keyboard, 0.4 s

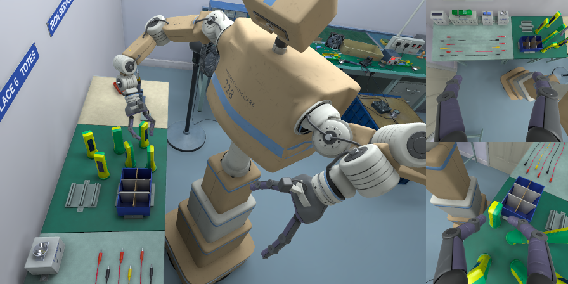R -148 877 775, 40 69 -60, -83 0 -55, 39, tips 0 -28 146, 0 27 147. L 194 510 253, -50 87 2, -9 -7 99, 126, tips 0 75 146, 0 -74 147. Base. Camera 1076, 13 74 66, 99 -17 0

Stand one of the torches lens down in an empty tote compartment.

R> d17 f11 s13 k2 e15 l1 z2 index 0 1 0 L> d1 w1
